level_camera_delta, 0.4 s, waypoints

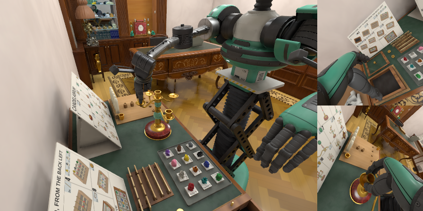R -81 355 620, 0 100 0, -18 0 98, 23, tips 15 29 124, 24 67 125, 6 67 125, -10 42 56, -22 41 51. L 264 264 242, 0 100 -1, 91 0 40, 96, tips 15 12 123, 21 -106 124, 4 -106 125, -13 -107 122, -28 -104 102. Base. Camera 579, 0 53 85, 100 0 0

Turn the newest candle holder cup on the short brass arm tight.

R499500502500433500503t500499500i500502500m500502500r500500500l500500500 L500500500 B500500500
